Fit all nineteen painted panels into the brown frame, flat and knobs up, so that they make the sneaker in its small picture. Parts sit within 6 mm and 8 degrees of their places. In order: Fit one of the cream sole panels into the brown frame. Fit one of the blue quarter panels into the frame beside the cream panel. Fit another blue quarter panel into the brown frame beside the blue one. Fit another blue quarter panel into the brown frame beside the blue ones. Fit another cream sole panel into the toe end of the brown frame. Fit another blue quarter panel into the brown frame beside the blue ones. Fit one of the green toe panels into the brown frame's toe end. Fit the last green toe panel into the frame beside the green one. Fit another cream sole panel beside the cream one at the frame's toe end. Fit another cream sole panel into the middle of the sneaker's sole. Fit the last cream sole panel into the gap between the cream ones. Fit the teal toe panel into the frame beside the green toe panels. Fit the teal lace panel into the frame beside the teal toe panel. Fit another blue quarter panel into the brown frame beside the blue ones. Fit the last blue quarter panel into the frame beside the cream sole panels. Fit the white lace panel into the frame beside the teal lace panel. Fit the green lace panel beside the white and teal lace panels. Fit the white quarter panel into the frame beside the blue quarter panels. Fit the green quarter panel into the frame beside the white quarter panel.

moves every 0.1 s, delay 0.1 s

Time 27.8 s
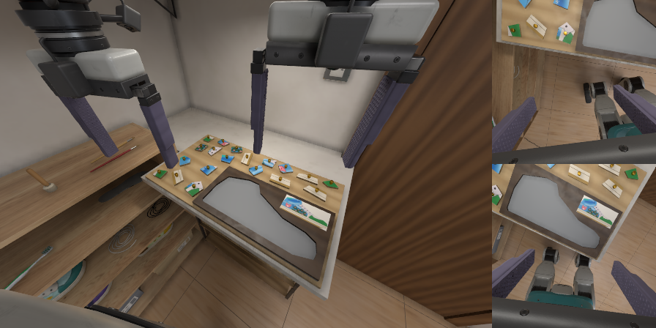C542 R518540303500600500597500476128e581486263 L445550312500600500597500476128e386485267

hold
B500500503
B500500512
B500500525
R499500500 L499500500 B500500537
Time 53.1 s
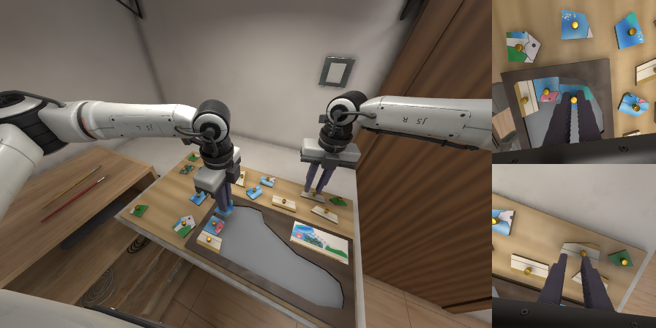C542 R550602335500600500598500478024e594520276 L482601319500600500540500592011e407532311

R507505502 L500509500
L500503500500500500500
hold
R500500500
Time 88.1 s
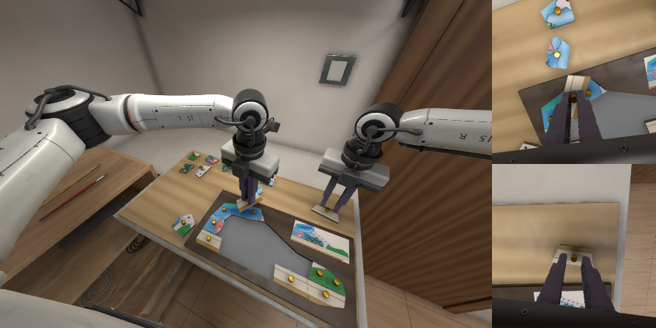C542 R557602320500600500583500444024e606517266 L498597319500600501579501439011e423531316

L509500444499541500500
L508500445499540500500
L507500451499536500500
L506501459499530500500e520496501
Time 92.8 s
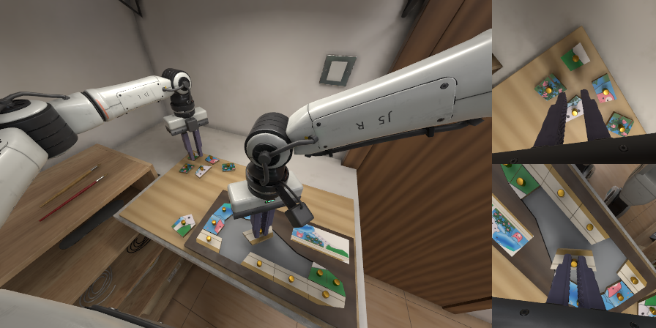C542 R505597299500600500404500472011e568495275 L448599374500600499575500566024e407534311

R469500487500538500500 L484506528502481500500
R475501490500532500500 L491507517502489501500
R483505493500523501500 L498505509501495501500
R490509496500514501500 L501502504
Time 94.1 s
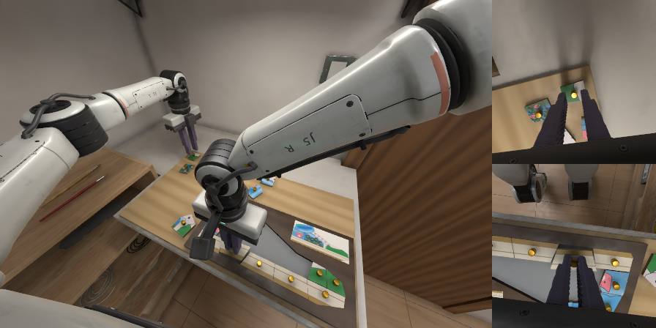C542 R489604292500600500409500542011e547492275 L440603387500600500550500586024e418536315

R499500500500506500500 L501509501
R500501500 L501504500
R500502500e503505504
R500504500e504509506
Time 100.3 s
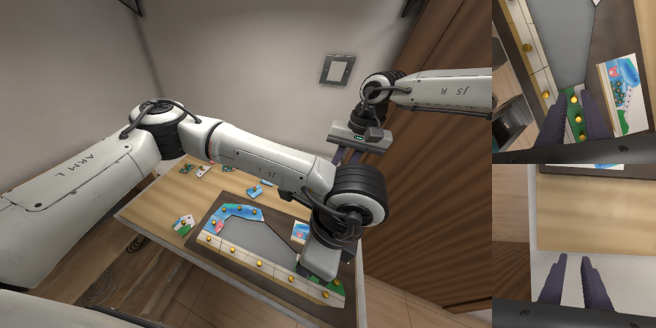C542 R566593341500600500413500549024e593509272 L530606283500600500554500584024e462534313

L499485501
L494485502
L486490504
L474493509
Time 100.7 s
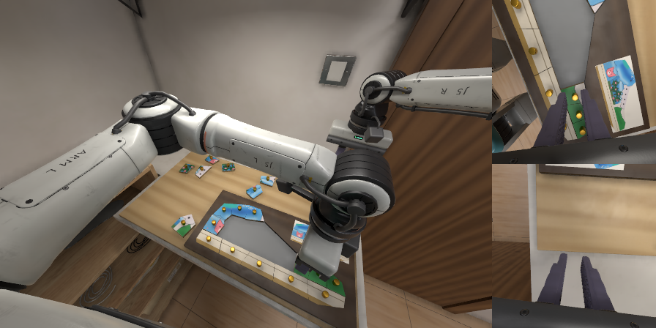C542 R566593341500600500413500549024e593509272 L529601284500600500554500584024e460532314

L462496514
L451498518
L443500519
L440500520
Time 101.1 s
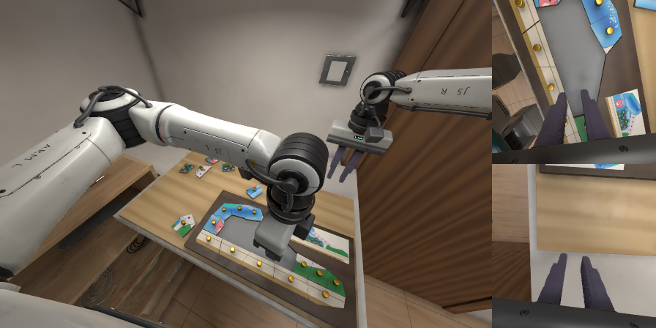C542 R566593341500600500413500549024e593509272 L510599290501600501554499584024e443531317

L440500520
L440501520
L440501521
L440500521
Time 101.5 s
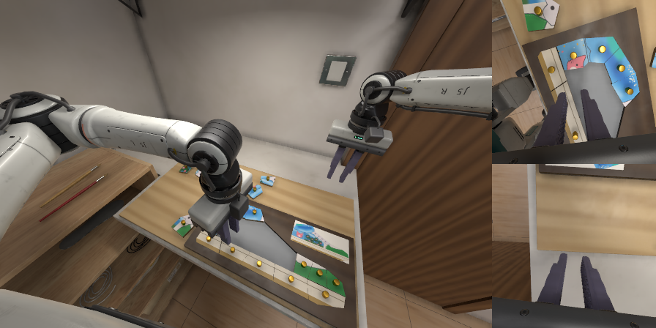C542 R566593341500600500413500549024e593509272 L487599298501600500554499584024e413532313

L441500520e440500465
L447502518e451500465
R500500500 L456504515
L469507511
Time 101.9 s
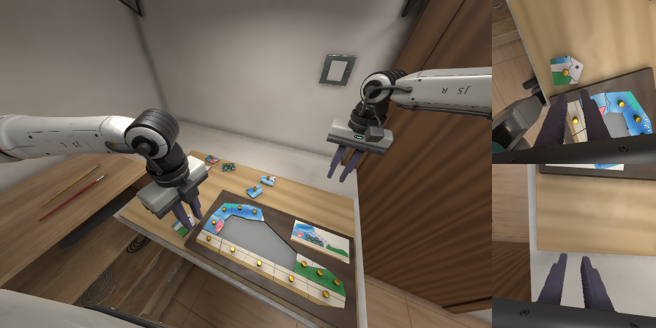C542 R566592341500600500413500549024e593509272 L459600307501600500554499584024e386533298

L481508507
L492505504
hold
hold
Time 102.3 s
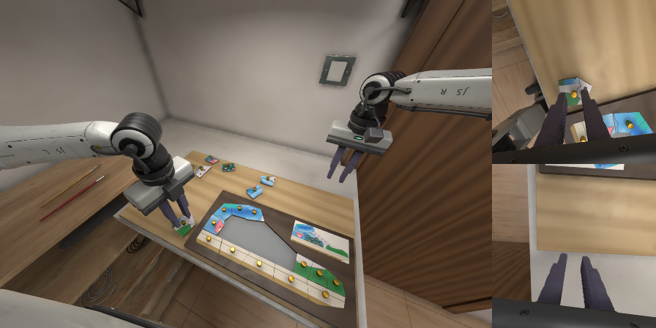C542 R566593341500600500413500549024e593509272 L452603310500600500554500584024e379535291

hold
L499507500500501500500
L499514500
L500513500
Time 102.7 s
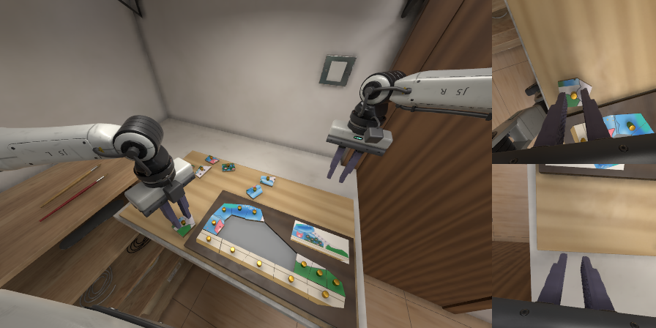C542 R566593341500600500413500549024e593509272 L452605310500600500555500584024e379535291

L500509500
hold
L500501500
hold
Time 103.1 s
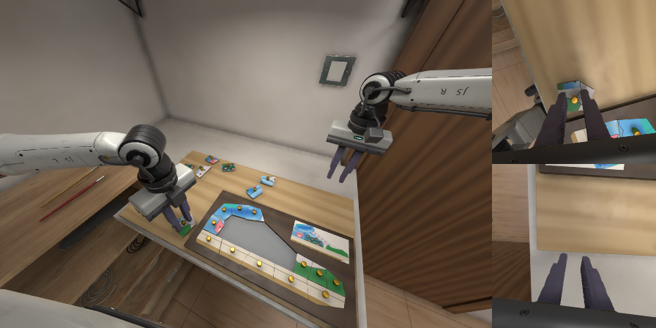C542 R566593341500600500413500549024e593509272 L452608310500600500555500584024e379537291

L500500500500500500476
hold
hold
hold
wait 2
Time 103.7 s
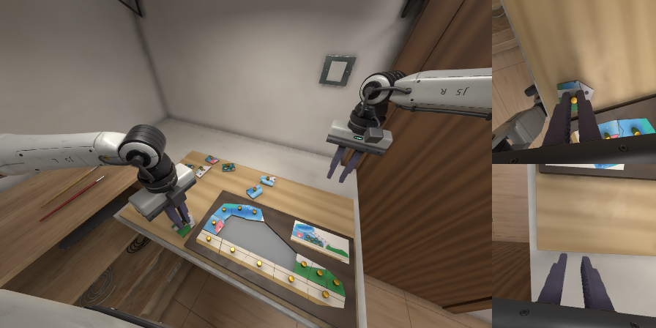C542 R566593341500600500413500549024e593509272 L452608309500600500555500584011e379537291

L500496500
L500488500
L503480500
L508477497
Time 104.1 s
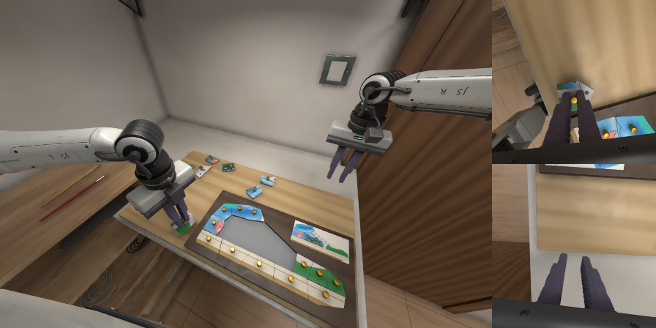C542 R566593340500600500413500549024e593509272 L452606310500600500555500584011e379536291

L517481495499499501500
L528489491499497500500e524490522
L539496489500496500500
L546499486500496500500
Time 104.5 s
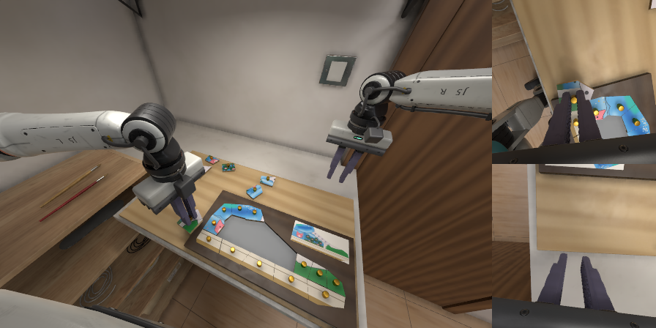C542 R566593341500600500413500549024e593509272 L462598307500600500552500585011e385532297

L551500485500496499500
L552500485500496499500
L551500484500496499500
L551500484500496499500
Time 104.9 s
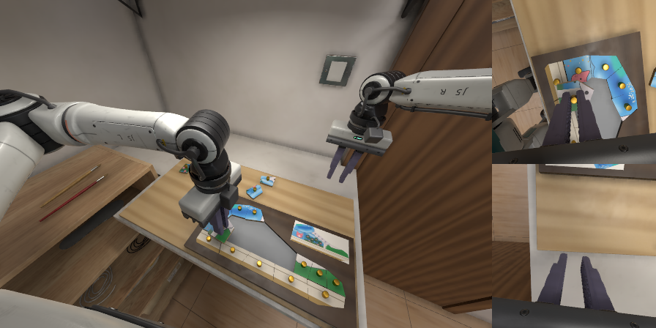C542 R566593341500600500413500549024e593509272 L484598300499600500547501588011e407531311

L552500484500496499500e555495512
L552500484500496499500
L548500486500497499500
L541500488500497499500
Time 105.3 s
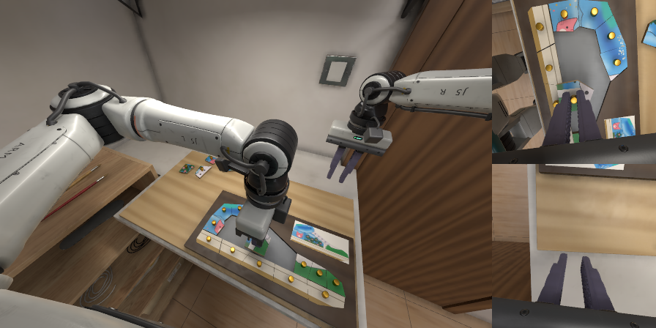C542 R566593341500600500413500549024e593509272 L506598293499600500541501591011e433529317

L531502491500497499500
L521507494
L511512497
L504514499
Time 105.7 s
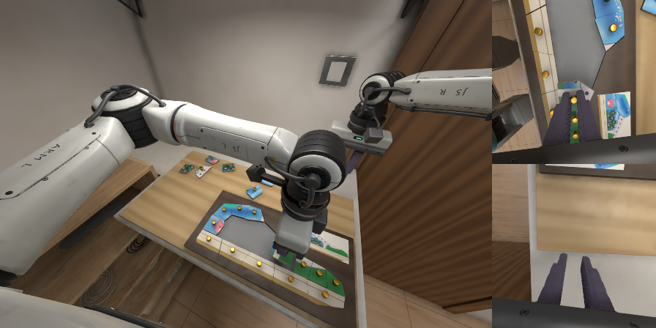C542 R566593341500600500413500549024e593509272 L519600290499600499538501592011e448530316

L500511500
L499506501
hold
L500500500
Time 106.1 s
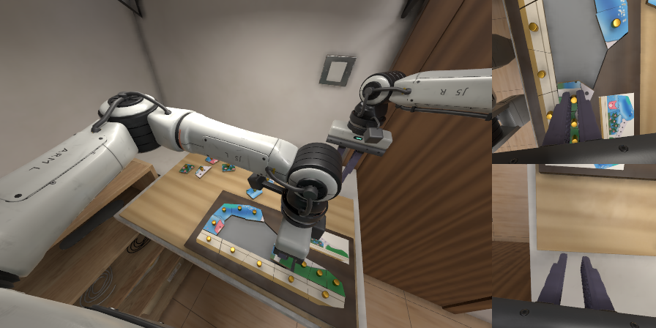C542 R566593341500600500413500549024e593509272 L519604290500600500538501592011e449533316

hold
L500500500500498500500
R500500500500501499500 L500500500501494500500
L500502500501493499500
R500500500500500500500 L500505500
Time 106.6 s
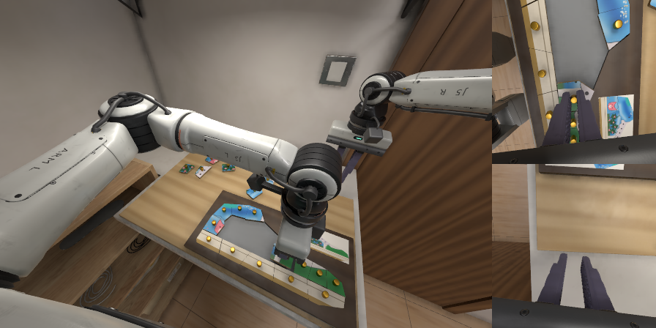C542 R567593341500600500413500550024e593509272 L519604290500600500534500594011e449533316

L501506499
L504504497
L505503497
hold
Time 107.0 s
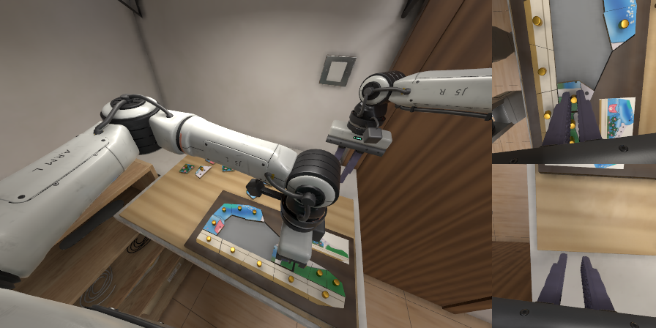C542 R567593341500600500413500550024e593509272 L520606289501600500531499595011e450534316

L500502500500500500513
L500501500
hold
hold
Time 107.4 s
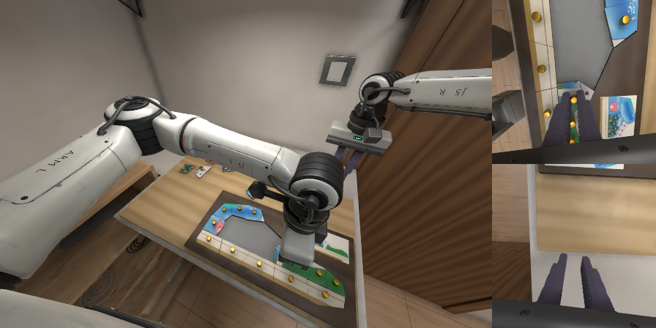C542 R567593341500600500413500550024e593509272 L521606289500600500531500595012e451534316

hold
hold
L500495500
L500488500
L498484502
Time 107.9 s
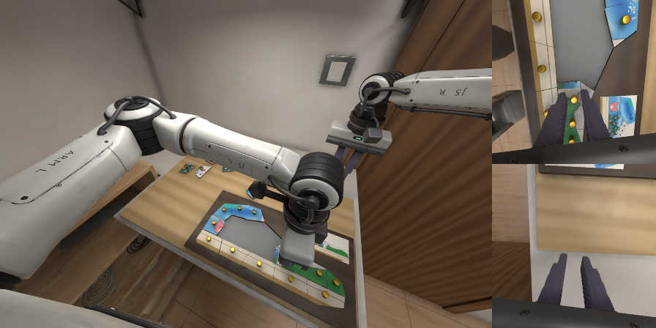C542 R567593341500600500413500550024e593509272 L521606289500600500531499595024e450534316

L494487507
L485491514
L476494523
L468497532
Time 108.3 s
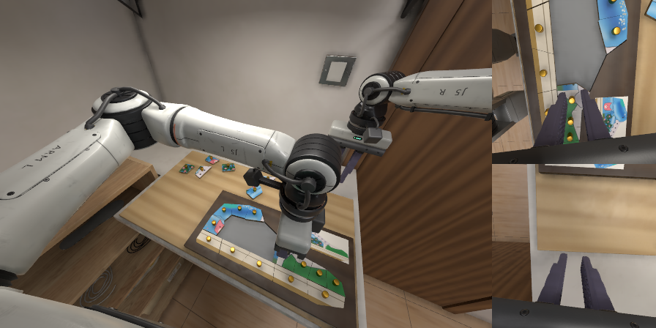C542 R567593341500600500413500550024e593509272 L517600292501600500531499595024e446531317

L461499539
R497501500 L457500542
R491501500 L456500542
R480503500 L457500542
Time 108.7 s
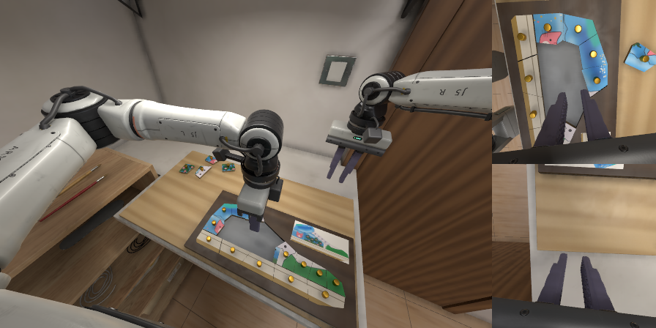C542 R566593341500600500413500550024e593509272 L501599308501600500531500595024e425532316

R468505500 L457500543
R457507500 L456500543e467497488
R448508500 L456500543
R443508500 L457500543
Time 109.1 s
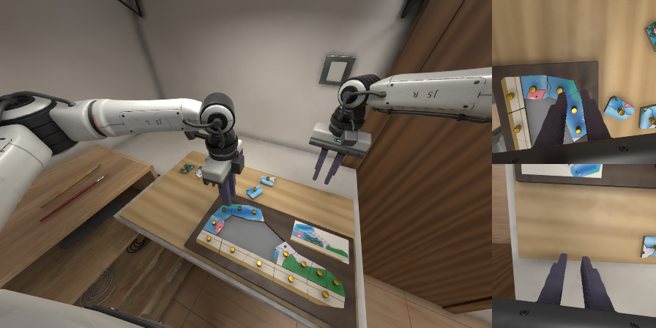C542 R556595340500600500413500550024e587509276 L484599324501600500531500595024e407532311

R442508500 L456501542
R442509500 L456500542
R442509500 L457500542
R446507500 L460498540
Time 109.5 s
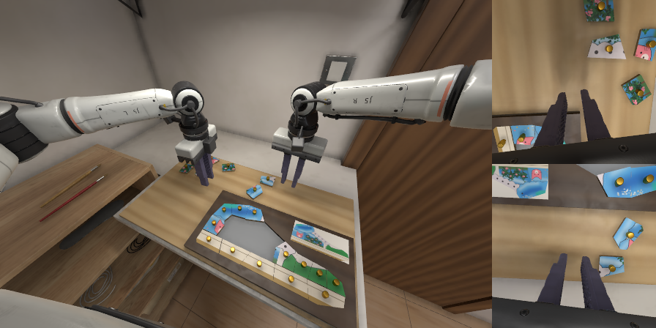C542 R531598340501600500413501550024e571511283 L464599343501600500531500595024e397533306

R453504500 L465494535
R464503500 L473488527501500501500
R477505500 L483483517
R488505500 L492485509
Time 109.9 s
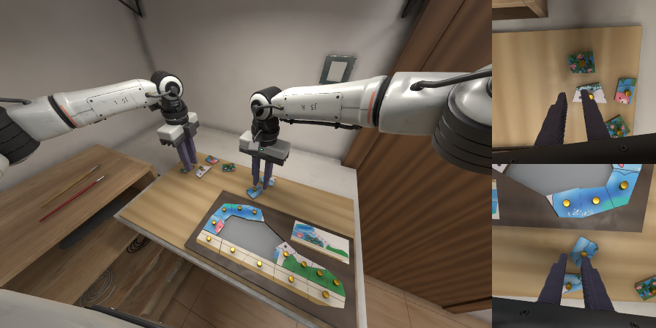C542 R508601340501600500413501550024e555516286 L448598359501600500531500595024e395533305

hold
L500499501
hold
L500500500
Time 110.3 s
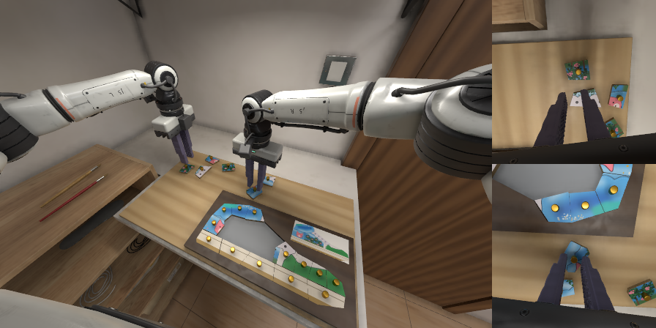C542 R504603340500600500413500550024e553517286 L444593363500600500531500595024e396531305

R500504501
R500511501
R500514501
R500511500
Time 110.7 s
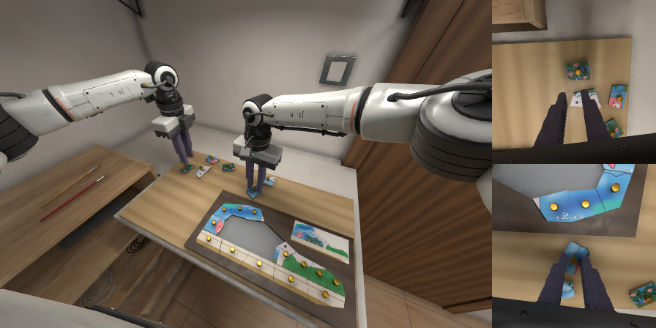C542 R504606340500600500413500550024e552518287 L444593363500600500531500595024e396531305

R500506500500500500476
R500503500
hold
hold
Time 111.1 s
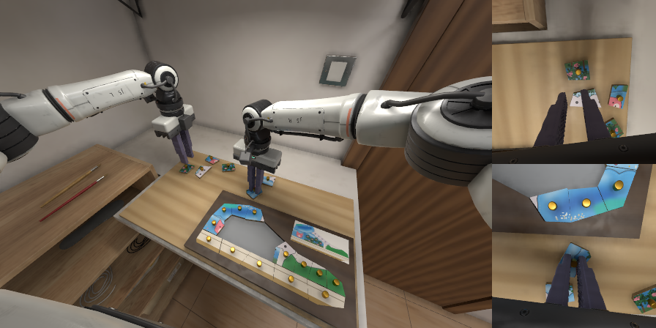C542 R504608340500600500413500550011e552520287 L444593363500600500531500595024e396531305

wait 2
R500496500
R500488500e500490497
R499480499500498500500
R498476497500494500500
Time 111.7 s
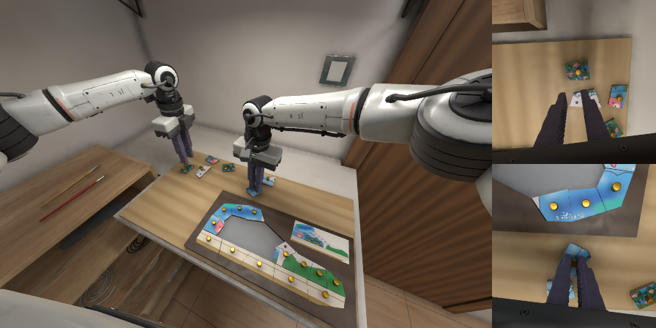C542 R504604340500600500413500549011e552518286 L444593363500600500531500595024e396531305

R497480493500486500500
R495489489500478500500
R493496485500470500500
R492499481500464500500
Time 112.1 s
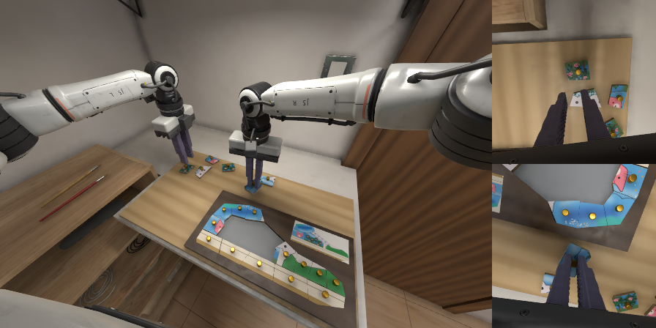C542 R502598337500600500405500531011e554513285 L444593363500600500531500595024e396531305

R491500480499461500500
R490500479499460500500
R490500479499460501500
R491500480500460501500
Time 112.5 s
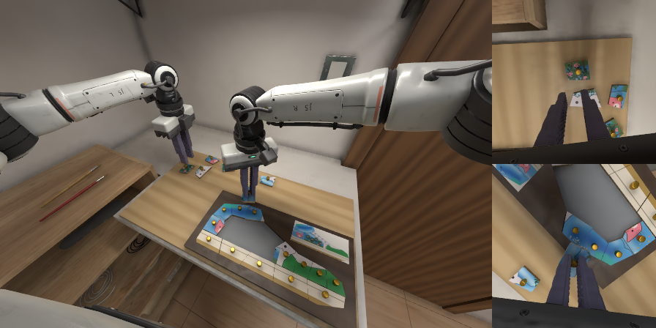C542 R498597327500600500406500466011e556512285 L444593363500600500531500595024e396531305

R491501480500459500500
R490500479500459500500e502498499
R490500479499460500500
R491499480499460500500
